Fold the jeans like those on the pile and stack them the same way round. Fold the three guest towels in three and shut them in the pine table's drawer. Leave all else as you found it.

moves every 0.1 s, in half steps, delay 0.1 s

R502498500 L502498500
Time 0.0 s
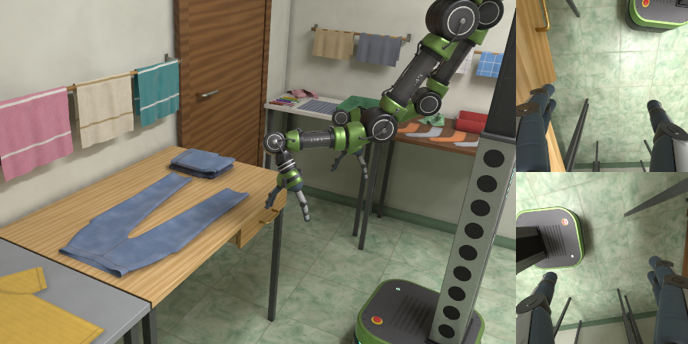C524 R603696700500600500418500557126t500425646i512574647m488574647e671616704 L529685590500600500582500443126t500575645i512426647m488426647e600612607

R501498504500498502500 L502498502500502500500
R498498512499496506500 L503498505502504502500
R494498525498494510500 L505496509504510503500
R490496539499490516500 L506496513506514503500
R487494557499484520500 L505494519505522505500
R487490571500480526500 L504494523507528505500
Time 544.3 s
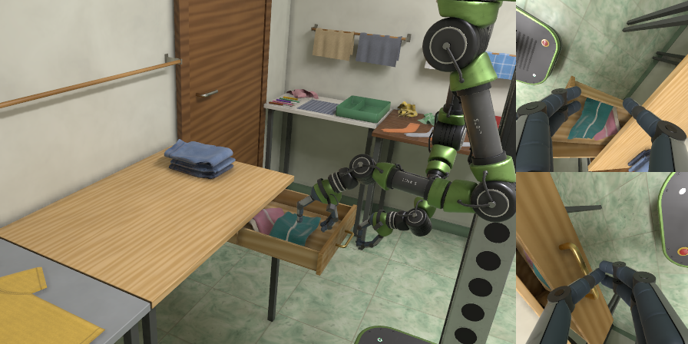C524 R599723607450583526560555442000t500496645i512505646m488504646e671627635 L546676557474596513404473501059t500539646i512462647m488463647e645618497

R498500501
hold
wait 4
R500498500e505510509 L500498500e500510500
Re510518515 Le502520499
Re514528522 Le502532499
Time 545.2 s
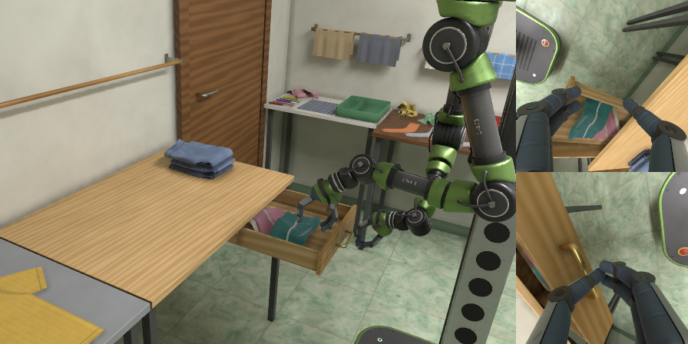C524 R599723607450583526560555442000t500496645i512505646m488504646e671627635 L546676557474596513404473501059t500539646i512462647m488463647e645619497

Re516534528 Le502540499
Re517540529 Le502546499
Re517544529 Le500552500
Re517544529 Le500554500
Re516544528 Le498554501
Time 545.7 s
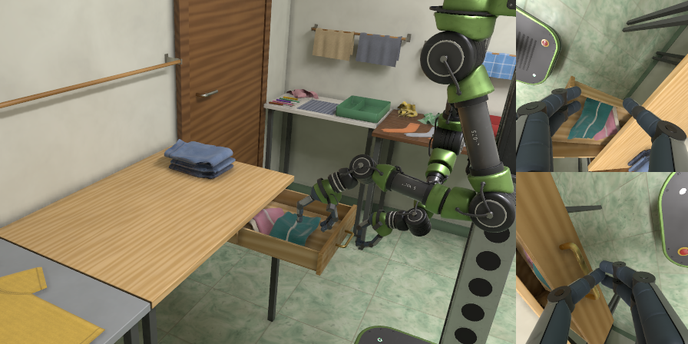C524 R599723607450583526560555442000t500496645i512505646m488504646e674634640 L546676557474596513404473501059t500539646i512462647m488463647e646626497

Re515542524 Le496552502
R500500500e513538520 Le496546502
Re510532515 L500500500e496540502
R500502500 Le496530502
L502502499
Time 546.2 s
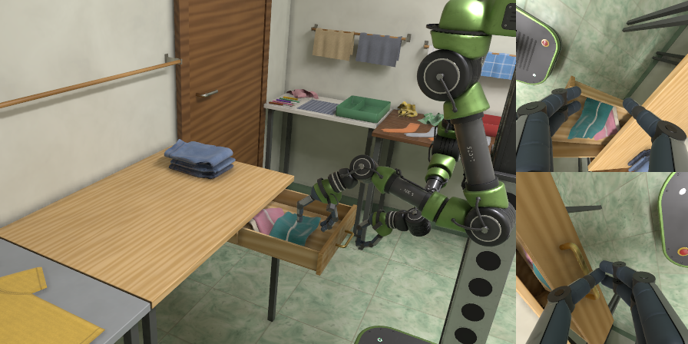C524 R599723607450583526560555442000t500496645i512505646m488504646e677642645 L546676557474596513404473501059t500539646i512462647m488463647e645636497

hold
hold
hold
L500500500
R496502502
R489506505498502501500
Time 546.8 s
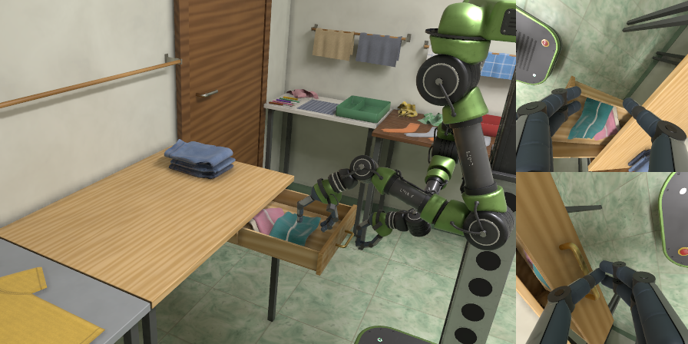C524 R599723607450583526560555442000t500496645i512505646m488504646e677644645 L546676557474596513404473501059t500539646i512462647m488463647e645638497

R486508507
R484508508
R484506508
R484504508
R482502509
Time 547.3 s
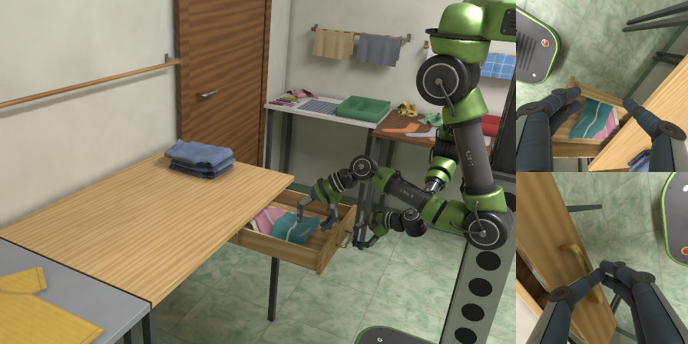C524 R596725609450583526560554441000t500496645i512505646m488504646e678644644 L546676557474596513404473501059t500539646i512462647m488463647e645638497

R482500509
R479500511
R473500514t500509496i500491496m500490496
R465502516t500516490i500483491m500481490
R458502519t500518488i500480489m500478488
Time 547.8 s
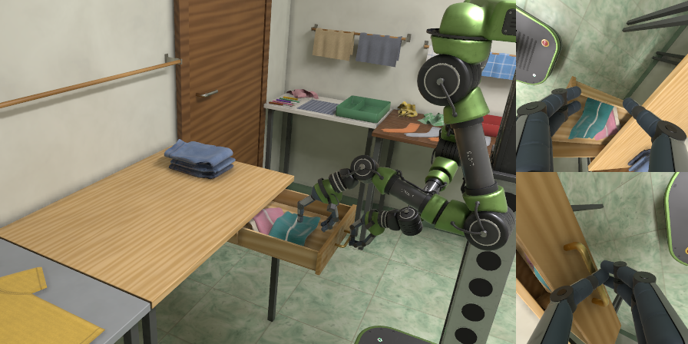C524 R593725611450583526559555441000t500503642i512506646m488505647e680644642 L546676557473595513404473501059t500539646i512462647m488463647e645638497

R449504524t500518488i500480489m500478488
R442502527t500517489
R437502530
R431500533
R426500536
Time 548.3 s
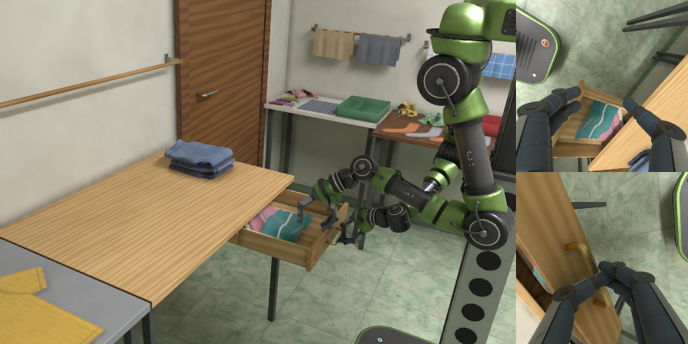C524 R584725615450583526560554441000t500506640i512504645m488505646e681645636 L546676557474596513404473501059t500539646i512462647m488463647e645638497

R423500537t500515490
R421500538
R419500539
R419498539
R417498540
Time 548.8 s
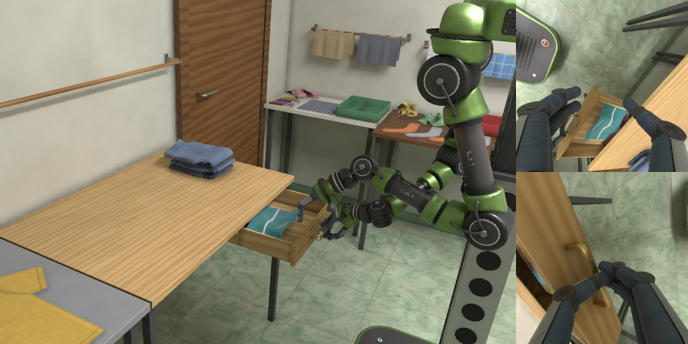C524 R570725623450583526560554441000t500506640i512504645m488505646e678647629 L546676557474595513404473501059t500539646i512462647m488463647e645638497

R417498540
R417498540
R419498539
R423498537
R426498536
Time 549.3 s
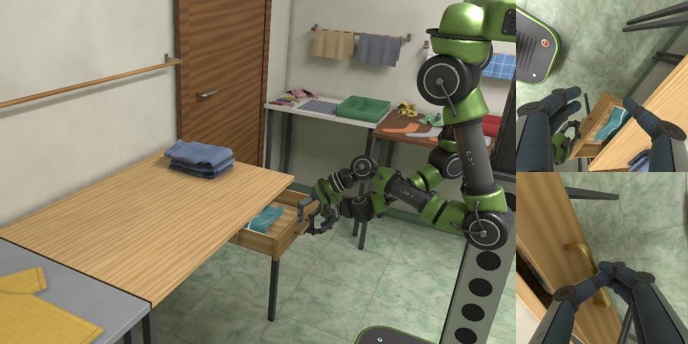C524 R555725630450583526560554441000t500506640i512504645m488505646e669648623 L546676557474596513404473501059t500539646i512462647m488463647e645638497

R430498534
R433498532
R439498529
R444498527
R449498524
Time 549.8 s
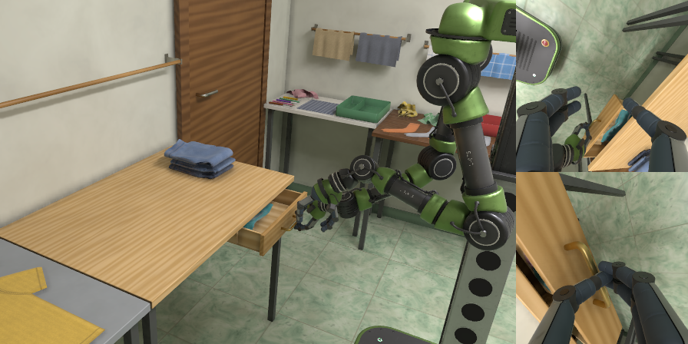C524 R544725636450583526560554441000t500506640i512504645m488505646e659648621 L546676557474596513404473501059t500539646i512462647m488463647e645638497

R453498522
R458498519
R462498517
R465498516
R469498514
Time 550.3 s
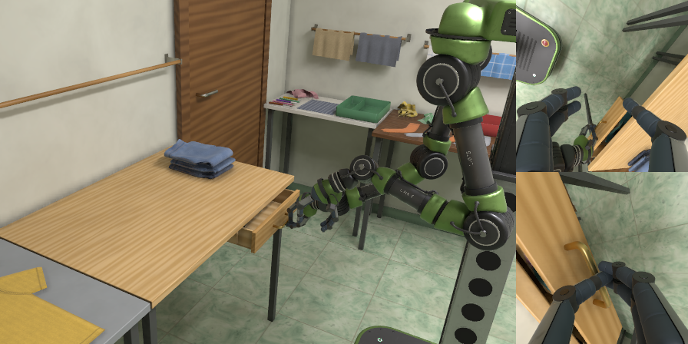C524 R537725640450583526560554441000t500506640i512504645m488505646e651648620 L546676557474596513404473501059t500539646i512462647m488463647e645638497

R472498512
hold
hold
hold
hold
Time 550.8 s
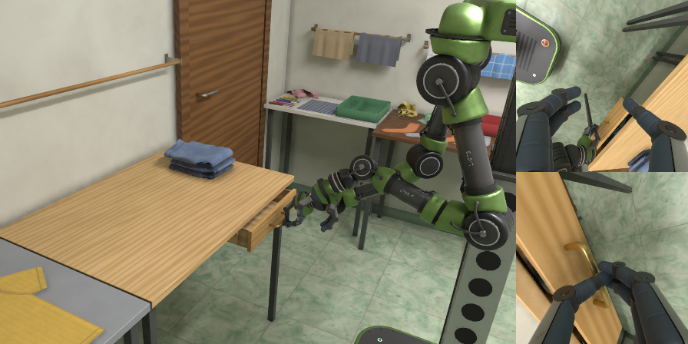C524 R534725641450583526560554441000t500506640i512504645m488505646e648647620 L546676557474596513404473501059t500539646i512462647m488463647e645638497

hold
R488498504
R485498506
R481498507
R480498508
R480498508
R480498508
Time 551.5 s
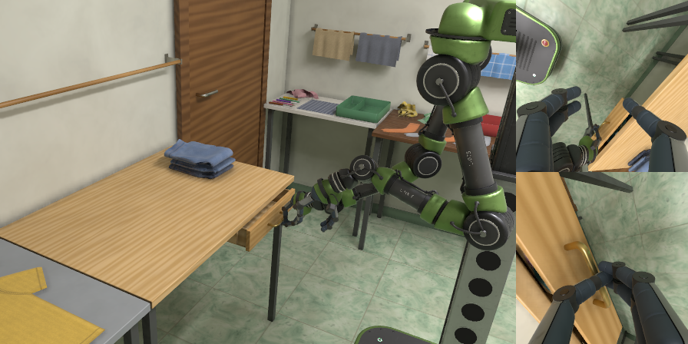C524 R532725642450583526560554441000t500506640i512504645m488505646e646647621 L546676557474596513404473501059t500539646i512462647m488463647e645638497

R480498508
R480498508
R480498508
R481498507
R481498507
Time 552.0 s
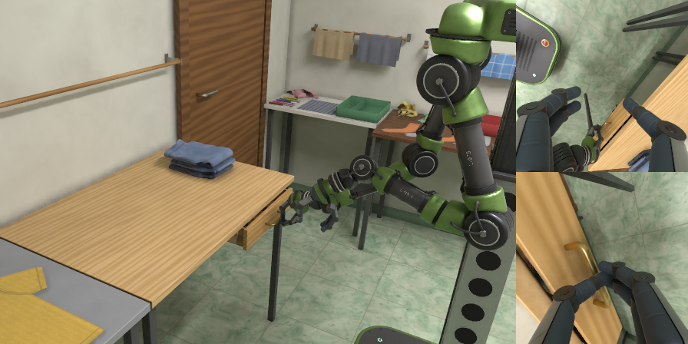C524 R530725643450583526560554441000t500506640i512504645m488505646e643646621 L546676557474596513404473501059t500539646i512462647m488463647e645638497

R483498506
R483498506
R483498506
R483498506
R485498506
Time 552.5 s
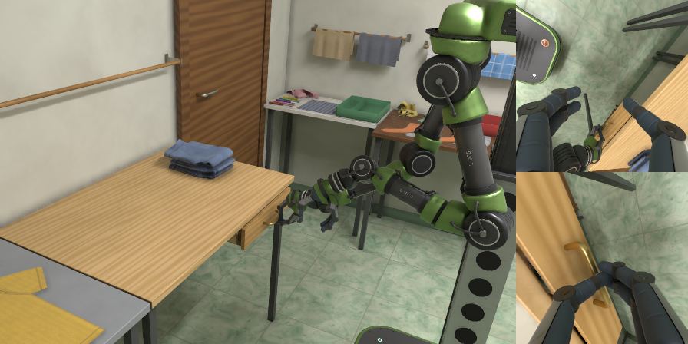C524 R528725644450583526560554441000t500506640i512504645m488505646e641646621 L546676557474596513404473501059t500539646i512462647m488463647e645638497

R485498506
R487498505
R487498505
R487498505
R487498505
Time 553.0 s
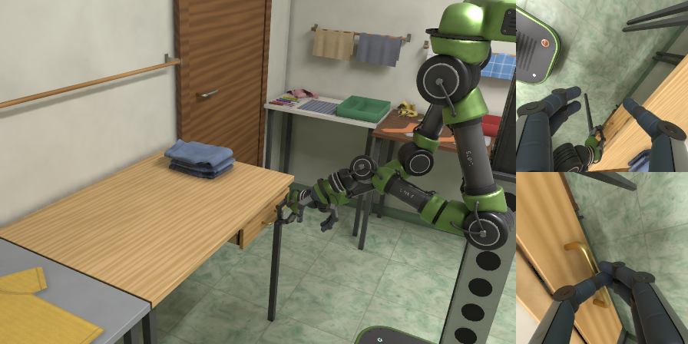C524 R526725645450583526560554441000t500506640i512504645m488505646e640646621 L546676557474596513404473501059t500539646i512462647m488463647e645638497

R487498505
R487498505
R487498505
R487498505
R487498505
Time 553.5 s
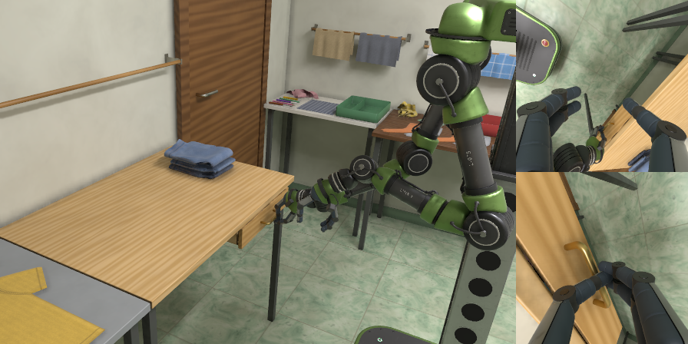C524 R525725646450583526560554441000t500506640i512504645m488505646e638645621 L546676557474596513404473501059t500539646i512462647m488463647e645638497

R487498505
R487498505
R487498505
R487498505
R487498505
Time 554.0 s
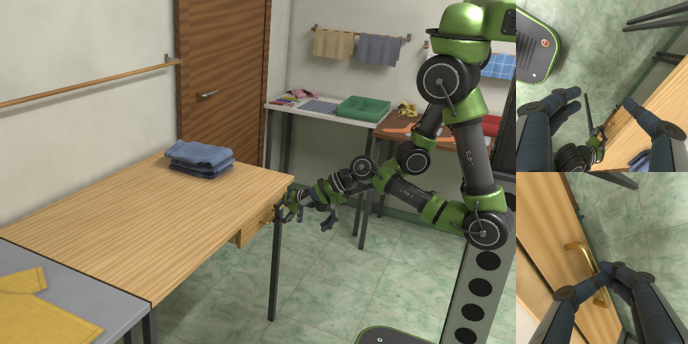C524 R524725646450583526560554441000t500507640i512504645m488505646e637645621 L546676557474596513404473501059t500539646i512462647m488463647e645638497

R485498506
hold
R482498505
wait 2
R499500498
hold
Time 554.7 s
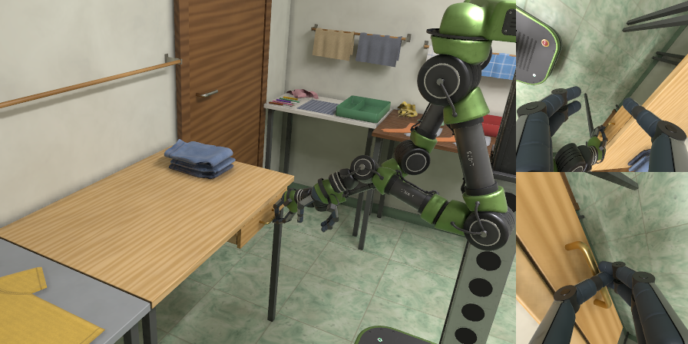C524 R524725646450583526560554441000t500508639i512504645m488505646e636645621 L546676557473595513404473501059t500539646i512462647m488463647e645638497

R497500499500500500500
hold
hold
hold
R503496496 Lt500508500i500492500m500491500
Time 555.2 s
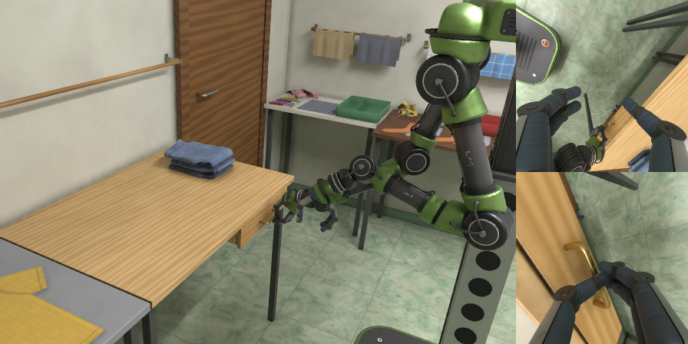C524 R524725646450583526560554441000t500507639i512503645m488504646e637645621 L546676557474596513404473501059t500539646i512462647m488463647e645638497

R512496492 Lt500517500i500483500m500483500
R528494484 Lt500523500i500476500m500476500
R544490477t500513490i500484491m500481489 Lt500526499i500478500m500478500
R563486474499500498500t500495504i500502502m500500501 Lt500518500i500482500m500482500
R576480472496502497500t500457513i500541508m500533508 Lt500511500i500488500m500488500
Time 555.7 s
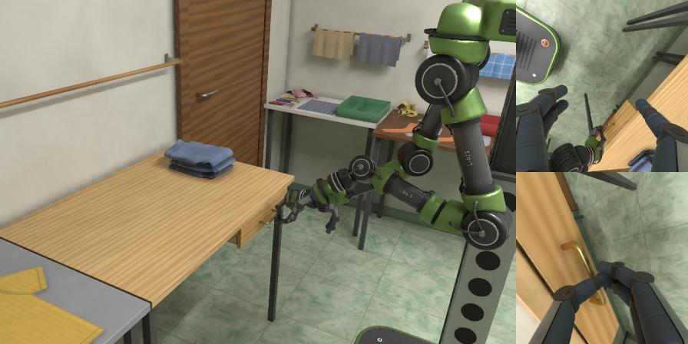C524 R527725644450583526560554441000t500506640i512503645m488503646e641646621 L545676557474596513404473501105t500562646i512440647m488440647e645638497

R583470478495502496500t500423506i500567503m500560504 Lt500506499i500492499m500492499
R586462483495504494500t500428503m500563500
R583452491495504494500t500454493i500539493m500544493 Lt500502500
R581446496495504494500m500522494 Lt500501500m500499500
R580440502495504494500 Li500499500
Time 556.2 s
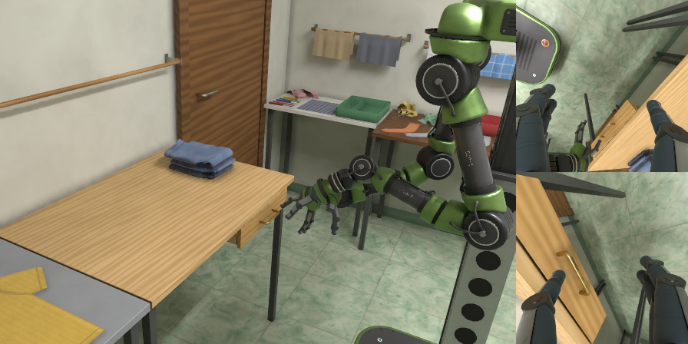C524 R543719640453585524560551439117t500432648i512567649m488565650e659648621 L546676557474596513404473501126t500575645i512427646m488427646e645638497

R579438505495504494500i500503499
R578438507492504493500
R577438510492506493500
R577438514491506491500
R576438517493506490500
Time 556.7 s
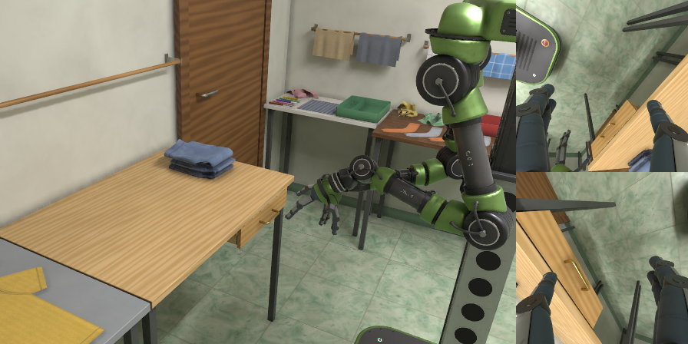C524 R558707641458588521561545435126t500425645i512574646m488573647e677647622 L546676557474596513404473501126t500575645i512426646m488426647e645638497

R574438521493508490500
R573438523493508490500
R572438526491508491500
R573438528491508491500
R573438528492506493500
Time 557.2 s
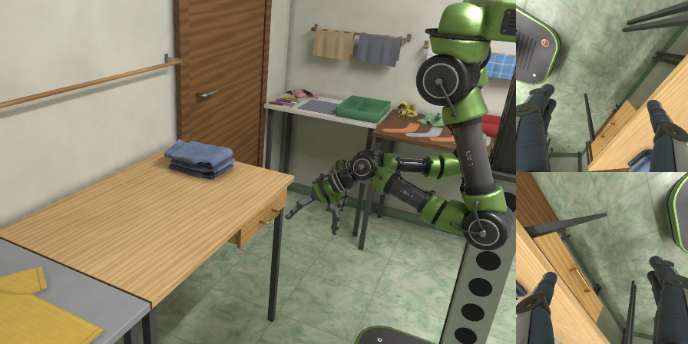C524 R573695645464592518560537429126t500425645i512574647m488573647e690644621 L546676557474596513404473501126t500575645i512426646m488426647e645638497

R571438529494506492500
R569440530494508492500
R566442532494508492500
R558448529495508494500
R549456526495506496500
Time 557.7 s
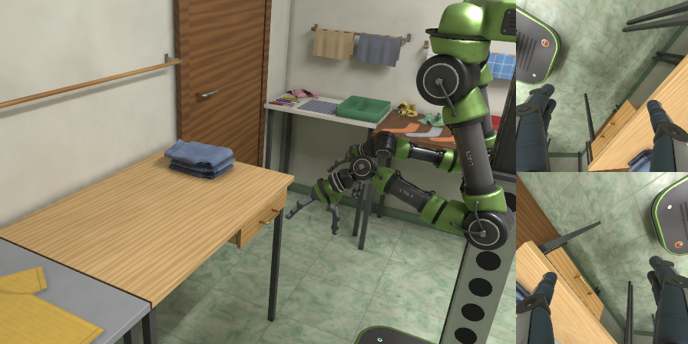C524 R587683651470594515558530424126t500425645i512574647m488573647e699640615 L546676557474596513404473501126t500575645i512426646m488426647e645638497

R537468519498504496500
R528478515
R515486508499502498500
hold
hold
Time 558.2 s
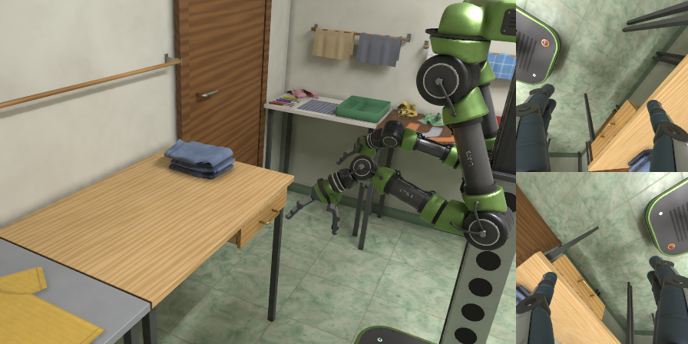C524 R595676655473595514557528422126t500425645i512574647m488573647e702639609 L546676557474596513404473501126t500575645i512426646m488426647e645638497

hold
hold
hold
hold
hold
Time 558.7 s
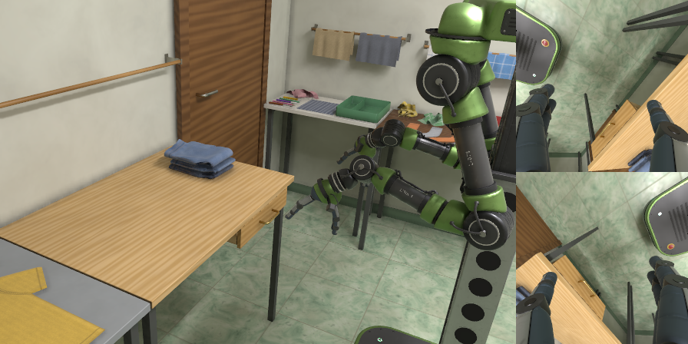C524 R595676655473595514556527422126t500425645i512574647m488573647e702639609 L546676557474596513404473501126t500575645i512426646m488426647e645638497

hold
hold
hold
hold
hold
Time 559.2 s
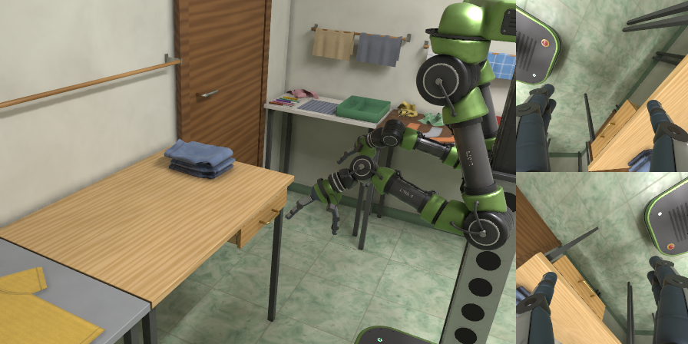C524 R595676655473595514556527422126t500425645i512574647m488573647e702639609 L546676557474596513404473501126t500575645i512426646m488426647e645638497

done
